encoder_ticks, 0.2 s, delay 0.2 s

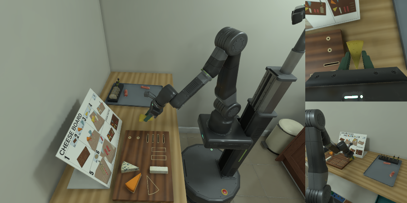R joints -21 25 110 -38 22 59, 552 78 92, 50 -6 -86, -10 -99 0, 32. Torso joints 412. Base. Camera 516 774 782, 0 -78 -63, -100 -2 2
1810,2330,3294,1619,2301,2719,32,412,0,0,2048

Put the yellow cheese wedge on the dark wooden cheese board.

1745,2328,3218,1978,2302,2160,28,412,0,0,2048
